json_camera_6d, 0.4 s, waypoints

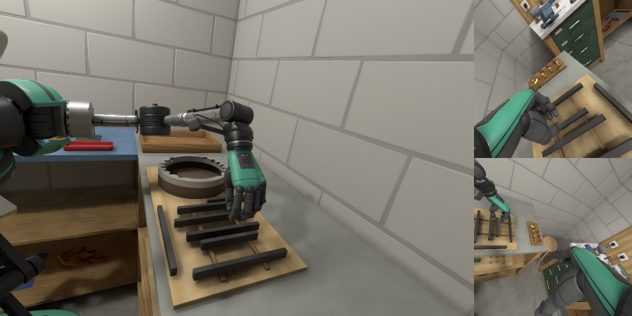R -279 -67 205, -15 93 33, 94 24 -24, 96, tips 15 -12 123, 21 106 124, 4 106 125, -13 107 122, -28 104 102. L -10 119 511, -19 90 40, -39 -44 81, 11, tips 15 -35 123, 21 -60 125, 4 -61 125, -12 -64 122, -28 -66 109. Camera 1239, 15 -93 -33
{"right": {"position": [-0.279, -0.067, 0.205], "rotation": [0.297, -0.277, 0.914, 0.943, 0.235, -0.236], "gripper": 0.096, "thumb": [0.015, -0.012, 0.123], "index": [0.021, 0.106, 0.124], "middle": [0.004, 0.106, 0.125], "ring": [-0.013, 0.107, 0.122], "little": [-0.028, 0.104, 0.102]}, "left": {"position": [-0.010, 0.119, 0.511], "rotation": [-0.902, 0.000, -0.431, -0.387, -0.441, 0.810], "gripper": 0.011, "thumb": [0.015, -0.035, 0.123], "index": [0.021, -0.060, 0.125], "middle": [0.004, -0.061, 0.125], "ring": [-0.012, -0.064, 0.122], "little": [-0.028, -0.066, 0.109]}}

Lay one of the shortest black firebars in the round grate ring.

{"right": {"position": [-0.279, -0.068, 0.205], "rotation": [0.298, -0.277, 0.913, 0.943, 0.236, -0.236], "gripper": 0.096, "thumb": [0.015, -0.012, 0.123], "index": [0.021, 0.106, 0.124], "middle": [0.004, 0.106, 0.125], "ring": [-0.013, 0.107, 0.122], "little": [-0.028, 0.104, 0.102]}, "left": {"position": [-0.012, 0.156, 0.521], "rotation": [-0.908, -0.006, -0.420, -0.375, -0.440, 0.816], "gripper": 0.017, "thumb": [0.015, -0.031, 0.124], "index": [0.021, -0.063, 0.126], "middle": [0.004, -0.063, 0.125], "ring": [-0.012, -0.064, 0.122], "little": [-0.028, -0.066, 0.109]}}
